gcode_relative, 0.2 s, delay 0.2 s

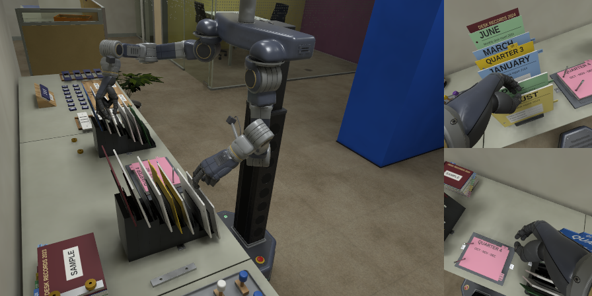R 508 -127 270, -40 39 -83, 90 -2 -44, 13, tips 19 56 117, 22 81 128, 4 87 125, -10 38 59, -21 38 55. L 335 313 186, 3 -37 -93, -100 -4 -2, 10, tips 18 -57 117, 23 -80 126, 4 -83 129, -10 -38 58, -21 -37 55. Base. Camera 742 1070 795, -45 -74 -49, -87 48 6

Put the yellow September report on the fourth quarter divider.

T1 G91 G1 X5.9 Y-40.1 Z24.8 A-0.3 B-5.5 C0.0 S13.1
T2 G91 G1 X0.0 Y-0.3 Z0.1
